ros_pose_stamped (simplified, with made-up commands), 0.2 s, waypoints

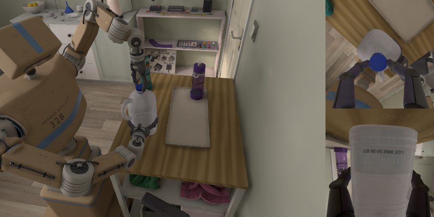R 415 142 85, -10 97 -21, -100 -10 0, 126, tips 0 -68 147, 0 76 145. L 409 177 264, 0 0 -100, 75 -66 0, 35, tips 0 23 145, 0 -29 146. Base. Camera 659 -613 847, -14 74 -66, 99 16 -3
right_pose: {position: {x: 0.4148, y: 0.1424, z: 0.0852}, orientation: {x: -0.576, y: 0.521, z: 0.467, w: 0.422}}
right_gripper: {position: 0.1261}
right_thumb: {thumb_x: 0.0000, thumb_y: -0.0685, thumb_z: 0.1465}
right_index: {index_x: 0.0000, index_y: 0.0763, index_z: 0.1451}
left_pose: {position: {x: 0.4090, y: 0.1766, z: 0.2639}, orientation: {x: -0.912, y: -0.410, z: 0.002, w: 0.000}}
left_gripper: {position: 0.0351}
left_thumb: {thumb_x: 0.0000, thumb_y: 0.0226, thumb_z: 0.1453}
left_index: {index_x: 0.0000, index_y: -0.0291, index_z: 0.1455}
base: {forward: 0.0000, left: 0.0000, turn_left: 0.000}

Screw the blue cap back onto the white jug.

right_pose: {position: {x: 0.4148, y: 0.1419, z: 0.0850}, orientation: {x: -0.577, y: 0.521, z: 0.467, w: 0.422}}
right_gripper: {position: 0.1135}
right_thumb: {thumb_x: 0.0000, thumb_y: -0.0364, thumb_z: 0.1501}
right_index: {index_x: 0.0000, index_y: 0.0302, index_z: 0.1522}
left_pose: {position: {x: 0.4077, y: 0.1751, z: 0.2636}, orientation: {x: -0.984, y: -0.178, z: 0.003, w: 0.000}}
left_gripper: {position: 0.0202}
left_thumb: {thumb_x: 0.0000, thumb_y: -0.0088, thumb_z: 0.1303}
left_index: {index_x: 0.0000, index_y: 0.0176, index_z: 0.1216}
